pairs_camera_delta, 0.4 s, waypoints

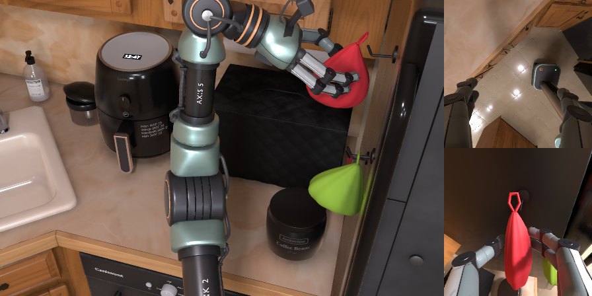R 187 -120 800, 90 34 29, -8 76 -64, 36, tips 0 -27 145, 12 23 146, -12 28 146. L -776 355 572, 0 76 64, 88 -30 36, 126, tips 0 75 145, 12 -74 147, -12 -74 147. Camera 1027, 0 -76 -64

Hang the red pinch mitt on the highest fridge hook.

R: position x=+8 y=+6 z=+4 grip=-15 thumb thumb_x=+0 thumb_y=+8 thumb_z=-2 index index_x=+0 index_y=-6 index_z=-2 middle middle_x=+0 middle_y=-5 middle_z=-1 | L: position x=+0 y=+0 z=+0 rotation rx=+0.0 ry=+0.0 rz=+0.0
